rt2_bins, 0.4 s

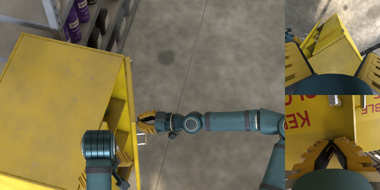R 603 -81 1120, 59 76 -26, -79 61 0, 0. L 364 150 1494, 0 0 -100, 0 100 0, 87. Camera -53 249 2702, 42 -22 -88, -49 -87 -2

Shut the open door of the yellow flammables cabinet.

0 140 153 128 128 128 128 255 128 128 128 128 128 128 1
